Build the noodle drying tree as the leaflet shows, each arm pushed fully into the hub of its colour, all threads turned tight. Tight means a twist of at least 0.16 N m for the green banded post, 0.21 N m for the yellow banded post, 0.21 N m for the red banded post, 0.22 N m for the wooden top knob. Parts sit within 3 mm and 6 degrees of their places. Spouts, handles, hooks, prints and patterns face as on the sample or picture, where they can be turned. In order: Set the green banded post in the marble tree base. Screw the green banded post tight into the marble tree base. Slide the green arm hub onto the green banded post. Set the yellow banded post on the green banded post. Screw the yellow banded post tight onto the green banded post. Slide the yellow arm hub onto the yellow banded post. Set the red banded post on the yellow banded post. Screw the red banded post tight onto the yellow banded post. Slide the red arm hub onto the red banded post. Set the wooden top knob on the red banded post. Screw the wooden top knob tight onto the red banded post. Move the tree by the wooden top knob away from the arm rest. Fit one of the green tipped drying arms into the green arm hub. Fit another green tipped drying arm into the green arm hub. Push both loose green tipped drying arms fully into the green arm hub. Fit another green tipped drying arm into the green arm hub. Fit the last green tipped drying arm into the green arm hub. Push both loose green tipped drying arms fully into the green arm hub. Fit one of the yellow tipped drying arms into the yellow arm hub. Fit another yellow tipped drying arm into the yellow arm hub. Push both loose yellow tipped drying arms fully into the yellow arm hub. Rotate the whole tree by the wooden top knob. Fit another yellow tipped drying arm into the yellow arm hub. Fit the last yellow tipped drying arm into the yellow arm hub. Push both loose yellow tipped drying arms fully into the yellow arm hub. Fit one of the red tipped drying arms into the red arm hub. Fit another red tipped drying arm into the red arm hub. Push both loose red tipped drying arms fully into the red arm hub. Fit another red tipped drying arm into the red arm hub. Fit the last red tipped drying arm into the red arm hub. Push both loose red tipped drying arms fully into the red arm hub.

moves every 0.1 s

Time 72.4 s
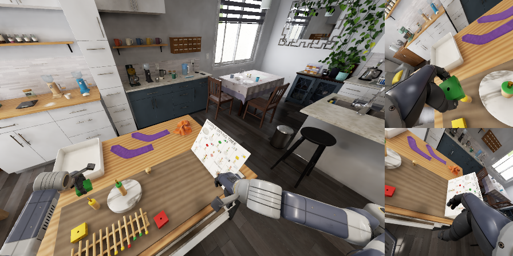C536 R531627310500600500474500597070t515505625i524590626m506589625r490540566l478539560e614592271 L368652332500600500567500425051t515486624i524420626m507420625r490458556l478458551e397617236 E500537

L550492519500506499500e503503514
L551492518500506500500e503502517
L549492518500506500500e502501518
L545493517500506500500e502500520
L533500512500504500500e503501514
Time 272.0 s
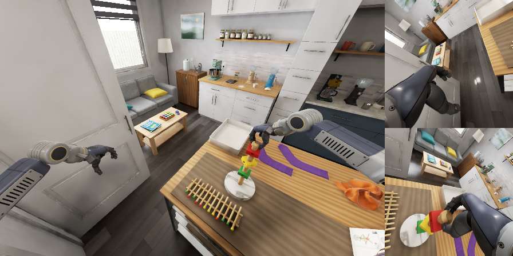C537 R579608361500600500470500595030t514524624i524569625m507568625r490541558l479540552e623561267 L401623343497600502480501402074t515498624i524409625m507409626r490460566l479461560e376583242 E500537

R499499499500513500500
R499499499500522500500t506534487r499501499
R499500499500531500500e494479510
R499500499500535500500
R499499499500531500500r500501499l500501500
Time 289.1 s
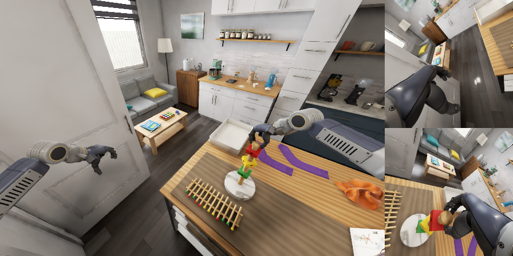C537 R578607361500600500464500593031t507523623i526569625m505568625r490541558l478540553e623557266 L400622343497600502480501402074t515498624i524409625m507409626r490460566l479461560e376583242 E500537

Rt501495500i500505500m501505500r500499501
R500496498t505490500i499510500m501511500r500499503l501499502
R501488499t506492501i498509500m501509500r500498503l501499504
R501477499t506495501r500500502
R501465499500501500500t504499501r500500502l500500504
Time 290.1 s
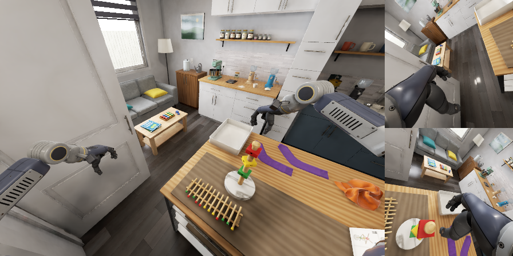C536 R578587368500600500466500594052t515513624i524580625m506580625r490539564l479539559e618551275 L401623343497600502480502402074t515498624i524409625m507409626r490460566l479461560e376583243 E500537

R501510529500501500500r500501501
R500507519
R500502507
hold
hold
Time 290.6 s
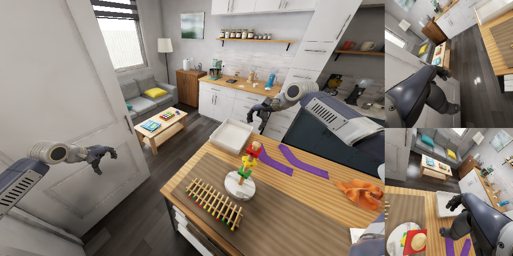C537 R578590378500600499467501594052t515514624i524580625m506580625r490540566l479539559e614553282 L401623343497600502480501402074t515498624i524409625m507409626r490460566l479461560e376583241 E500537

R501499498
hold
hold
R500500500
hold
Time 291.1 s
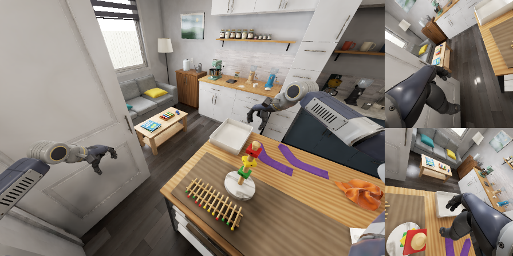C537 R579590379500600500467500594052t515514624i524580625m506580625r490540566l479539559e614553282 L401623343497600502480501402074t515498624i524409625m507409626r490460566l479461560e376583242 E500537

R501499499
hold
hold
hold
B501504496
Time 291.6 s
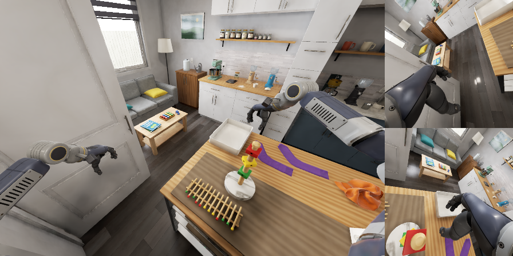C537 R579590379500600500467500594052t515514624i524580625m506580625r490540566l479539559e614553283 L401622343497600502480501402074t515498624i524409625m507409626r490460566l479461560e376583242 E500537

B502512488
B504522477
B506533466
R493498499 B509542457
B511549450
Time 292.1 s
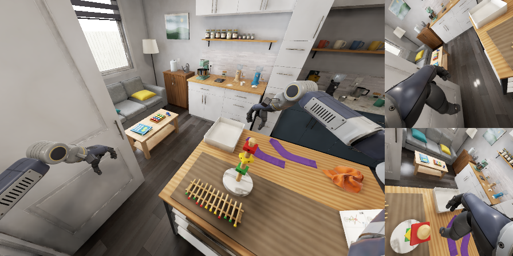C536 R578590379500600500467500594052t515514624i524580625m506580625r490540566l479539559e614553285 L400622343497600502480502402074t515498624i524409625m507409626r490460566l479461560e377583240 E500537

B512553445
B512556441
B513557440
B513556441
B512553444
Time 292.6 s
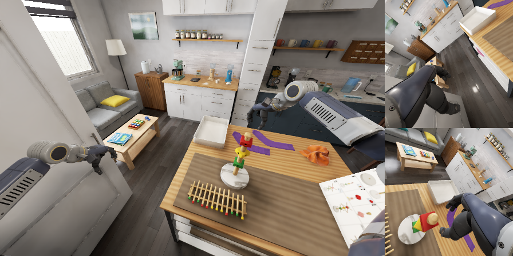C536 R579590379500600500467500594052t515514624i524580625m506580625r490540566l479539559e616553285 L401623343497600502480501402074t515498624i524409625m507409626r490460566l479461560e379583239 E500537

B511549449
B509542456
B507534465
B505524475
B502514485
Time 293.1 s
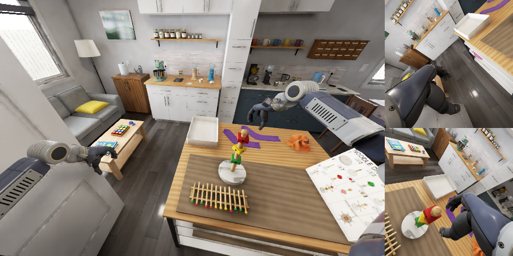C537 R580590379500600500467500594052t515514624i524580625m506580625r490540566l479539559e616553282 L402623343498600502480501402074t515498624i524409625m507409626r490460566l479461560e379583241 E500537

hold
hold
hold
hold
hold
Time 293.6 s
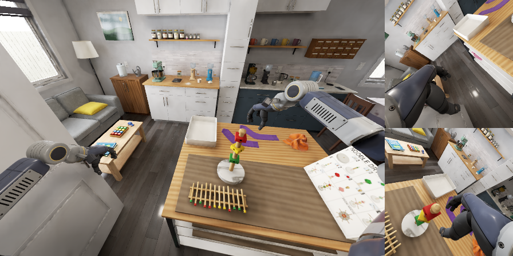C536 R578590379500600500467500594052t515514624i524580625m506580625r490540566l479539559e613553283 L400622343497600502480501402074t515498624i524409625m507409626r490460566l479461560e375583242 E500537

hold
hold
hold
hold
R494508505
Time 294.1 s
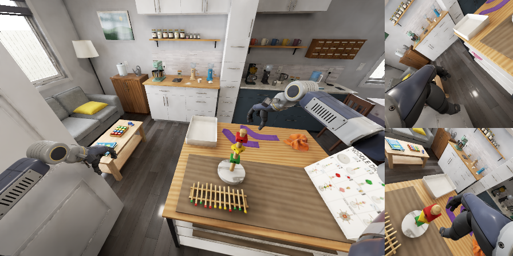C537 R578591379500600500467500594052t515514624i524580625m506580625r490540566l479539559e614553282 L401622343497600502480501402074t515498624i524409625m507409626r490460566l479461560e376583242 E500537

R485516513500499500500
R481519516
R483517514
R490510507
hold
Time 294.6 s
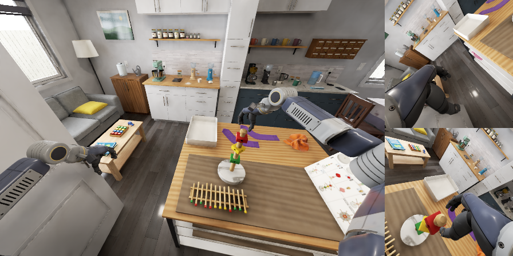C537 R571599386500600499466501594052t515514624i524580625m506580625r490540566l479539559e609557289 L401623343497600502480501402074t515498624i524409625m507409626r490460566l479461560e376583241 E500537

R502499497
hold
hold
hold
R499508501501499501500
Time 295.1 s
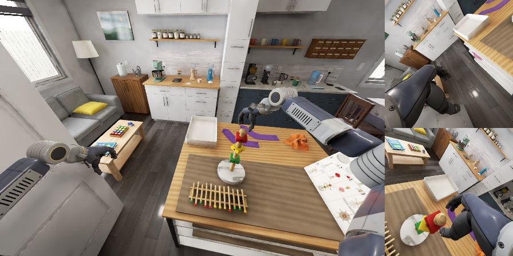C537 R571599386500600500466500594052t515514624i524580625m506580625r490540566l479539559e608557290 L401622343497600502480501402074t515498624i524409625m507409626r490460566l479461560e376583242 E500537

R499516500
R500519499e500508500
R501519498t500504500i500496500m500496500
R501518498t500505500i500495500m500495500
R500516498t500505500i500495500
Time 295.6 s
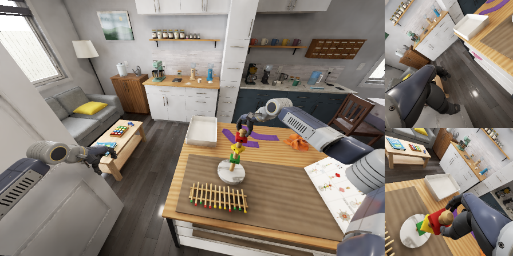C537 R571610387499600500465499594045t515517624i524576625m506577625r490540566l479539559e609563289 L401623343497600502480501402074t515498624i524409625m507409626r490460566l479461560e376583242 E500537

R500510499t500504500i500495500m500496500
Rt500504500i500495500m500496500
Rt500504500i500495500m500496500
Rt500504500i500495500m500496500
Rt500504500i500495500m500496500
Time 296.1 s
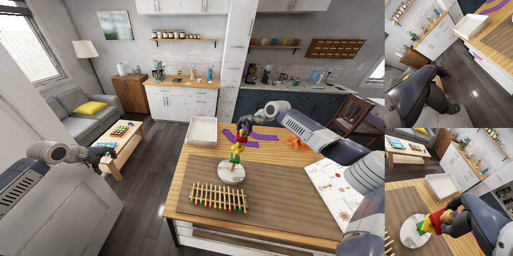C537 R571611387499600500465499594032t515523625i524569625m506571625r490540566l479539559e609564289 L401623343497600502480501402074t515498624i524409625m507409626r490460566l479461560e376583242 E500537

Rt500505500i500495500m500496500
Rt500505500i500495500m500496500
Rt500499500i500495500m500496500
Ri500495500m500496500
Ri499500500m500496501
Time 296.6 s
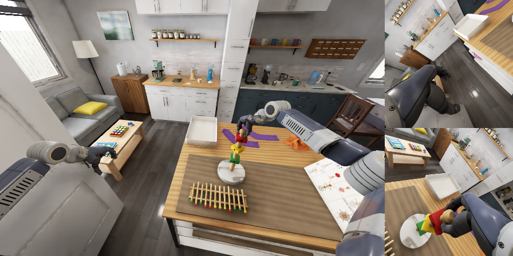C537 R571611387499600501465499594026t515523625i524563626m506565625r490540566l479539559e609564289 L401623343497600502480501402074t515498624i524409625m507409626r490460566l479461560e376583242 E500537

Rm500496501
Rm500495500
R501499497m500494500
R501498496t500503499i500499499m500498499
Rt501513497i500494498m500494497r500500499l500500499
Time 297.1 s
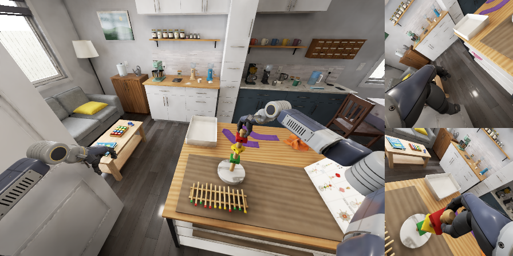C537 R571611386499600501465499594025t515523624i523564625m506562627r490540566l479539559e609564289 L401623343497600502480501402074t515498624i524409625m507409626r490460566l479461560e376583242 E500537

Rt501520495i499490497m499490495r500500497l500500497
Rt502525493i498487496m499487493l501500497
Rt502523493r500500497
R500496498m500487494r500500497l501501498
R500491498t502523493i498487496m500486494l500500498
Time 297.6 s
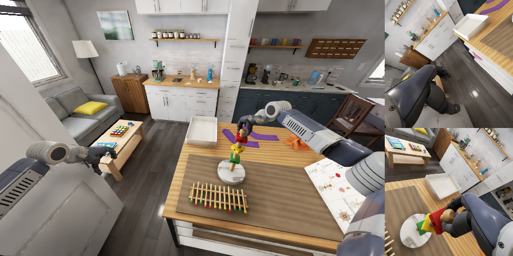C537 R571611386499600500465499594021t515527624i523563625m507561626r491540561l479540555e609564288 L401623343497600502480501402074t515498624i524409625m507409626r490460566l479461560e376583241 E500537

R500486498501500500500t502526491i498485495m499485493r500500497l500500498
R500482497t503530489i498483494m498483491r500500497l500500498
R499477497502500500500t503533487l500501498
R498474497503500501500r499501498l500501498
R498473496e498488502
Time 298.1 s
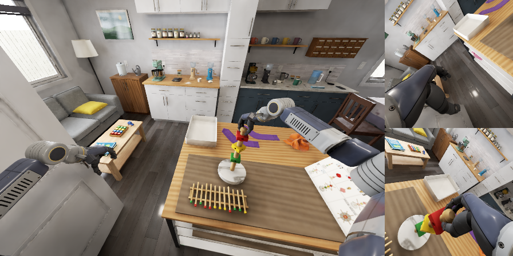C537 R570608385499600502465498594020t516527624i525564625m504560625r490540558l479540553e610563285 L400622342497600502480501402074t515498624i524409625m507409626r490460566l479461560e375583239 E500537

R498466495
R498470496r500501499l500501499
R500480497501501501500
R504490496501502500500
R507490494501502500500r500501499
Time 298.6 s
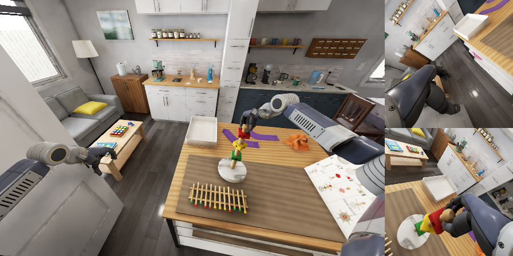C537 R572603384499600503467497594020t516527624i525564625m504560625r490542557l478542551e611560285 L400623342497600502480501402074t515498624i524409625m507409626r490460566l479461560e376583240 E500537

R510489490501503500500
R514488488501505501500
R518487486500506501500e506494491
R520488485500506500500e507495489
R522488485500506500500e507498489
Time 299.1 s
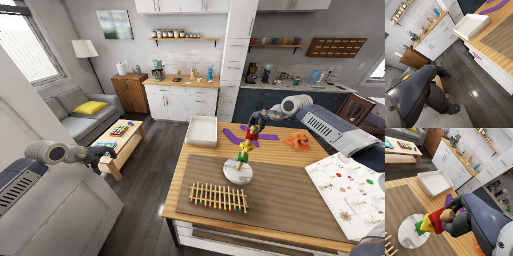C537 R582601379499600503476496597020t516527624i525564625m504559625r490542556l478542551e615559278 L400622342497600502480501402074t515498624i524409625m507409626r490460566l479461560e375583240 E500537

R524488485500507500500e508496486
R526489483500508500500e509496483
R528488483501509500500e509496482
R528488482501509500500e508494482
R529488481500509500500e507495483
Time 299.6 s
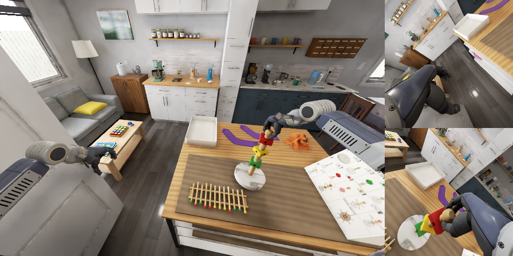C537 R598602371500600503492497600019t516527624i525564626m504560625r490542556l478542551e621558268 L400622342497600502480501402074t515498624i524409625m507409626r490460566l479461560e375582240 E500537

R529488481500509500500e506496484
R529487481501510500500e506496483
R529488481500510500500e505497484
R529488482500509501500e504495485
R528489482500508500500e503495487
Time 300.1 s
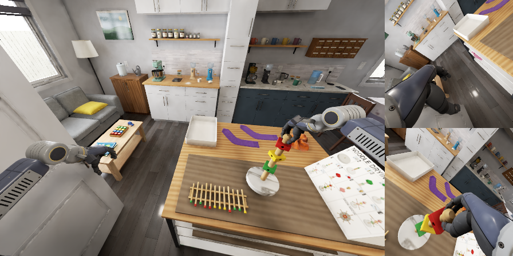C537 R614602363500600503509497600019t516527624i525564626m504559625r490542556l478542551e625558257 L400622342497600502480501402074t515498624i524409625m507409626r490460566l479461560e375583240 E500537

R526488483501508500500e503497486
R523487484501508500500e502495489
R521487486501507500500e501494491
R518488487501506500500e501497492
R515487488501506500500e501498494
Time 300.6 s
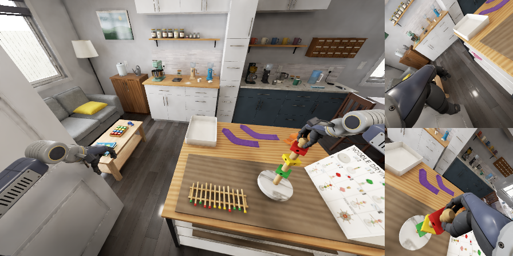C537 R630602355501600503524497597020t516527624i525564626m504559625r490542556l478542551e626557249 L400622343497600502480501402074t515498624i524409625m507409626r490460566l479461560e375583241 E500537

R512487490501505500500e500496496
R509488491500504500500e500498498
R506487493500503500500e500499499
R503486495e500497500
R500492495e499498501
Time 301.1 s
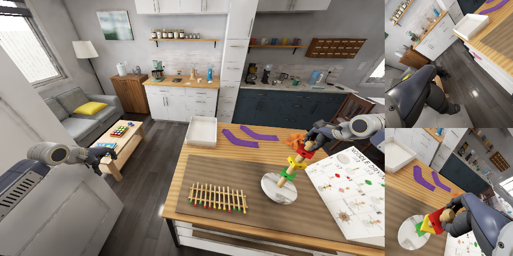C537 R635603353501600503529497596019t516527624i525564626m504559625r490542556l478542551e626559246 L400624343497600502480501402074t515498624i524409625m507409626r490460566l479461560e375583240 E500537

R498495497501500500500e499499502
R497498498e500503503
R496497499e500502503
R496499498e500503502
R496500497e499504502
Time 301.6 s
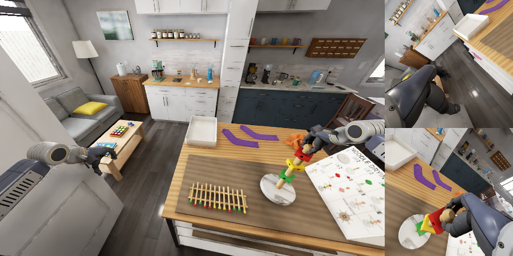C537 R635609352501600503529497596020t516527624i525564626m504559625r490542556l478542551e626561246 L400623343497600502480501402074t515498624i524409625m507409626r490460566l479461560e375584240 E500537

R497496498e500501503
R497495497e499500503
R497492499e500499503
R497495497e500502503
R498495498e500500503
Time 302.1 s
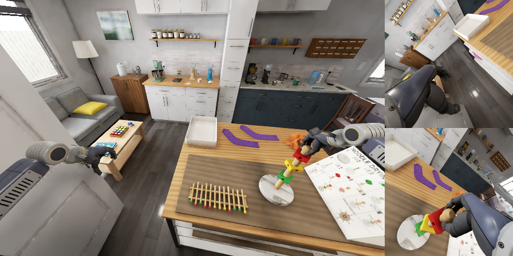C537 R635611353501600504529496596019t516528624i525564626m504559625r490542556l478542551e627562246 L400623343497600502480501402074t515498624i524409625m507409626r490460566l479461560e375583241 E500537

Re500499503
Re500498503
Re500498502
Re500499502
Re500499502
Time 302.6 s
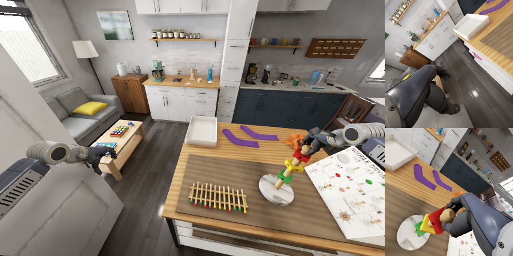C537 R635611353501600504529496596019t516528624i525564625m504559625r490542556l478542551e627562247 L400623343497600502480501402074t515498624i524409625m507409626r490460566l479461560e375583241 E500537

Re500498502
R497495497e500498501
R495495497e500498501
R495495497e500499501
Re500499502
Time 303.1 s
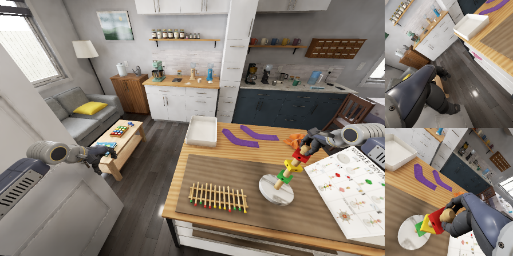C537 R634611353501600504529496596019t516528624i525564625m504559625r490542556l478542551e627562247 L400623343497600502480501402074t515498624i524409625m507409626r490460566l479461560e375583241 E500537

R498503498t501516496i498491498m501493497e500499502
Rt500499500i500499500m500499500e500498502
R498501497t500498500i500502500m500502500
Rt500497500i500503500m499503500
Rt500497500i500503500m500504500
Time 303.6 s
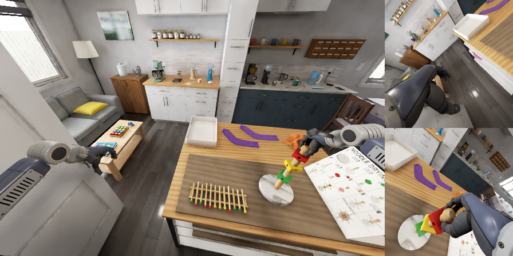C536 R635612354501600504529496596023t516526624i526566626m504561624r490542556l478542551e628562248 L400623343497600502480501402074t515498624i524409625m507409626r490460566l479461560e376583242 E500537

Rt500493500i500507500m500511501r500499502l500499501
R499500498500500500500t500486500i499514499m501518500r500497503l500498504
Rt499485500i498517499m502521500r500499506l500499503
Rr500499504l501499505
Ri499506500r500500503l501499504
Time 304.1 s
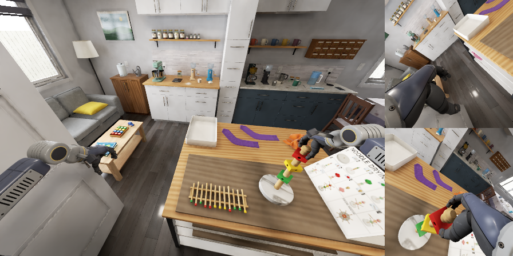C536 R635612353501600504529496596061t515509624i524585625m506584625r490540562l479540556e628562248 L401623343497600502480501402074t515498624i524409625m507409626r490460566l479461560e376583242 E500537

Rr500500502l501499504
Rr500500502l500500502
Rr500500502l500500502
Rr500500502
Rr500500502
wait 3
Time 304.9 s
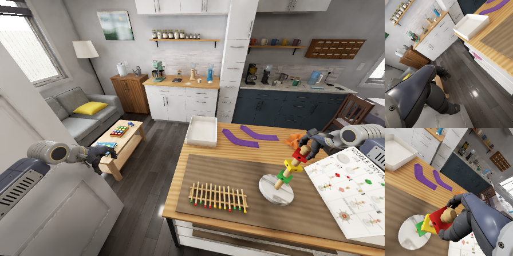C537 R635612353501600504529496596063t515508624i524586625m506585625r490540566l479539560e628562248 L401623343497600502480501402074t515498624i524409625m507409626r490460566l479461560e376583242 E500537

R499493499
R500482500
R499473500500501500500i500499500
R498468499500502500500
R491463498501507500500t500504500i500498500m500499500e498476501
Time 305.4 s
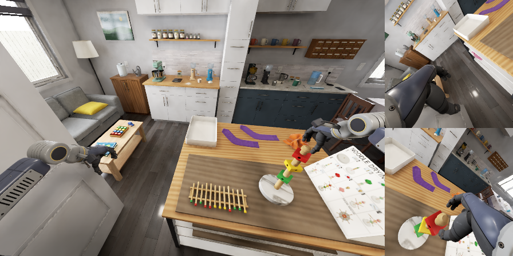C537 R634600354501600504532496595062t515508624i524585625m506585625r490540566l479539560e627557248 L400623343497600502480501402074t515498624i524409625m507409626r490460566l479461560e376583242 E500537

R482459496502516499500t501513500i499494500m500495500r500501499l500500498e495463502
R475464493502522499500t500506500i500495500r500500501l501500500e494467504
R471476492502524499500i500495500m500495500r500500501l501500500e496486509
R471497492501522499500t500501500i500496500m500496500r500500501l500500501e497499517
R472524493501519499500t500503500i500498500m500499500
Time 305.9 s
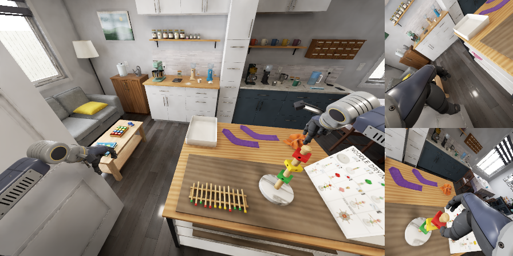C536 R620589351505600506566492575047t515516624i524578625m506579625r490540566l479539560e626545252 L401622343497600502480502402074t515498624i524409625m507409626r490460566l479461560e376583243 E500537

R472543494501516499500t501513499i500495500m500495500r500500498l500500498
R472550493500515499500t500501500i500499500m500499500r499500500l501500500e497515525
R471551492500515499500t500508499i500494499m500494499r500500498l500500499e495517529
R471551492501515499500t499498501i500498500m501498500r500500501l500500501e492523533
R471552493501514499500t500501500i500496500m501496500e489527535
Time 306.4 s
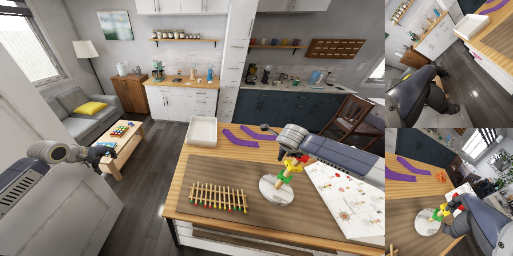C537 R606614348509599505583490556035t515524624i524573625m506574624r490540565l479539559e623555265 L400622343497600502480501402074t515498624i524409625m507409626r490460566l479461560e376583242 E500537

R471552493500514499500i500501501m500500501e486530536
R471551493500515499500t501510498i500496499m500496499r500500499l500500499e482535535
R471551493501515499500t500501500i500497500m500498500r499500500l500500501e478536534
R472552493501515499500t500502501i500495500m500496500r499500500l500500501e474536532
R472552492500515499500m500497501r500500501l500500501
